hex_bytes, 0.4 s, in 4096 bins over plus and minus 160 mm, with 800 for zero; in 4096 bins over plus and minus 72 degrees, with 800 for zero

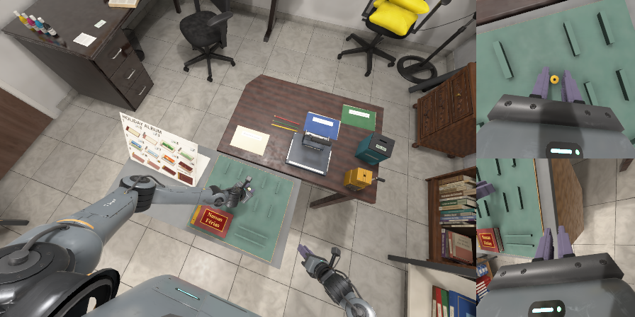R 282 875 -84, -21 85 48, 89 37 -27, 14. L 62 950 198, 44 82 36, 64 0 -77, 27. Base. Camera 979, 0 93 36, 100 0 0

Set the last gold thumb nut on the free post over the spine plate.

800800800800800800DA77F37FC7FD800800800FF8800800800
